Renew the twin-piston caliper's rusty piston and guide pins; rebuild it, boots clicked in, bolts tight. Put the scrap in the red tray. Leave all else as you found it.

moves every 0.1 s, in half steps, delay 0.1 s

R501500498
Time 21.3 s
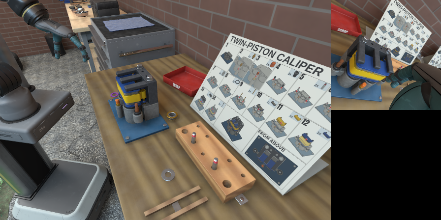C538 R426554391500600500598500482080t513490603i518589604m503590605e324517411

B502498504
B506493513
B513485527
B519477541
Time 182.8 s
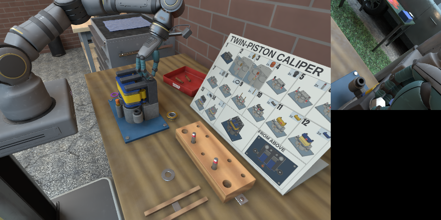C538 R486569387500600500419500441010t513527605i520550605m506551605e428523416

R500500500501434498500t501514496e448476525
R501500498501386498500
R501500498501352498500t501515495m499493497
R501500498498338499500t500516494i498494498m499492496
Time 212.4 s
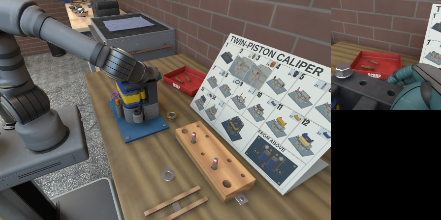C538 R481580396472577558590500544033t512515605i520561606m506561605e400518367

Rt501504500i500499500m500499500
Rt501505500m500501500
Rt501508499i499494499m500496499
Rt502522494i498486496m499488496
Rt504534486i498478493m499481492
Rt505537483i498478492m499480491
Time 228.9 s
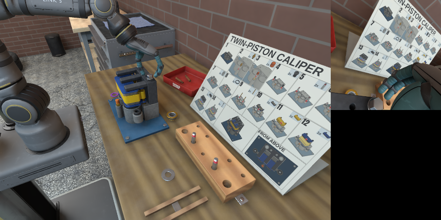C538 R486569387500600500597500477030t512518604i520561605m505561605e384517370

hold
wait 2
Rt500503500i500497500m500497500
Rt500504500i500496500m500495500
Rt500504500i500496500
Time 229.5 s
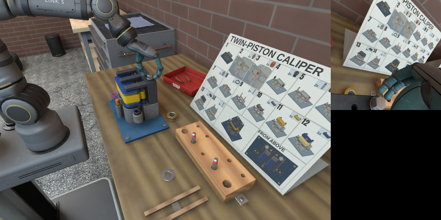C538 R486569387500600500597500475026t512520604i520559605m505559605e384517370

Rt500504500i500496500m500495500
Rt500503500i500496500m500495500
Rt500503500i500496500m500495500
Rt500503500i500495500m500495500
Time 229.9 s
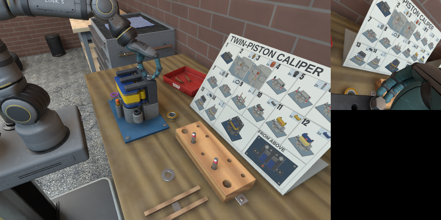C538 R486569387500600500597500475017t513524604i520554605m505553605e384517370

Rt500503500i500495500m500495500
Rt500503500i500495500m500500499
Rt500499500i500498500m500498499
Rt501506499i499497499m500495498
Rt501512496i498495497m500492497
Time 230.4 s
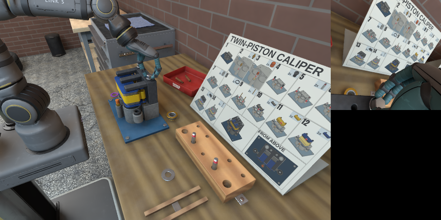C538 R486569387500600500597500475014t512525604i521550606m505552605e384517370

R500500500500498500500t501513496
R500502500500492500500t501514496i499494498m499491497
R500502500500486500500t502515495i499493498m499490496
R500500500500486500500
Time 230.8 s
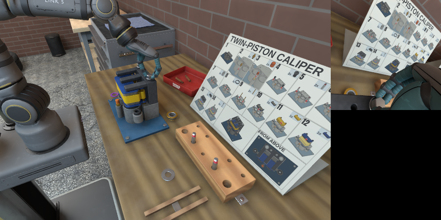C538 R486569387500600500597500477011t513527604i520550605m506551606e384517370

R500498500
hold
hold
hold
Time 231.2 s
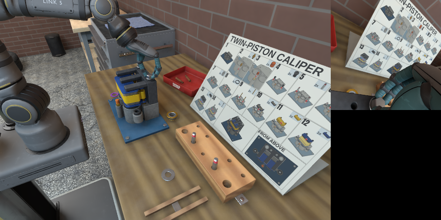C538 R486569387500600500598500482011t513527604i520550605m505551606e383518370

R500498500500494500500
R500500500500462500500
R500500500499424502500
R500500500499390502500
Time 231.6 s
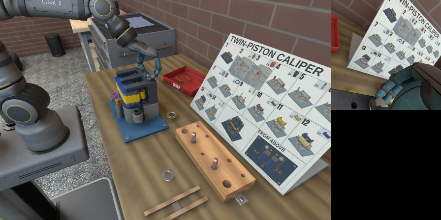C538 R486569387500600500600500495011t513527604i520550605m505552606e383518369

R500500500500374500500
R500500500502368501500
R500500500503372499500
R502498501503402499500
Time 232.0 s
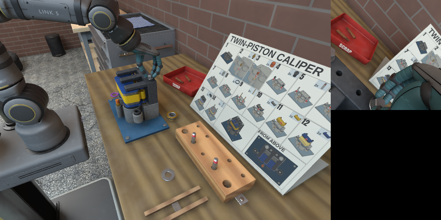C538 R486569387499600499582502557011t513527604i520550605m505552606e388517367

R502498501502440496500
hold
Rt500509497i499495498m500492496
Rm500494497
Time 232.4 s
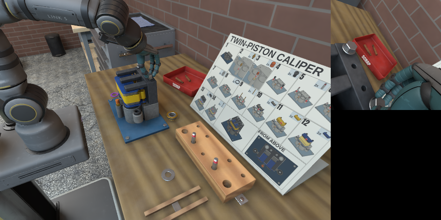C538 R486569387501600500565500576010t513527604i520550605m505550605e393517367

hold
R501500498t500508498i499497499m500496498
Rt500503500i500499500m500499500
Rt501500500i500501500m500501500
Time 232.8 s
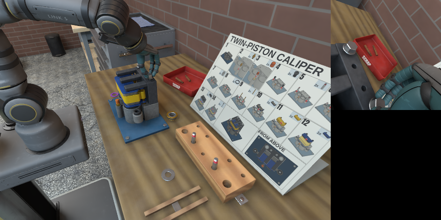C538 R486569387501600500565500576011t513526604i520550605m506550605e393517367

Rt500499500i500501500m500501500
Rt500498500i500502500m500502500
Rt500498500i500502500m500502500
Rt500494500i500507500m500507500
Rt500489500i500512500m500512500
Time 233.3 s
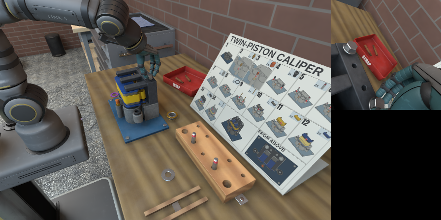C538 R486569387500600500565500576018t513523604i520553605m506554605e393517367

Rt500488500i500514500m500514500
hold
hold
hold
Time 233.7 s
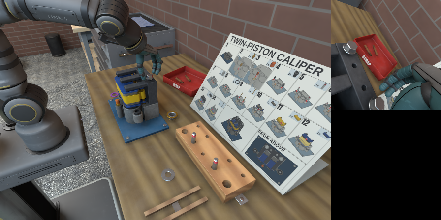C538 R486569387500600500565500576043t513512604i520567605m506567606e393517367

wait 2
R502500501503502504500
R503500499514510512500
R504500497526520523500
R505502496540530532500
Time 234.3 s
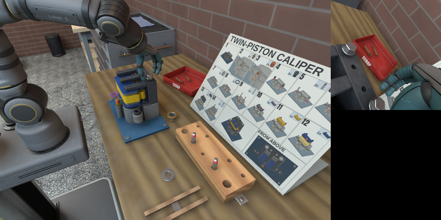C538 R486569387496600505568499574044t513511604i520567605m506568606e394517368

R503502495550536538500
R503504495553538541500
R503504495555540542500
R503508499555538542500
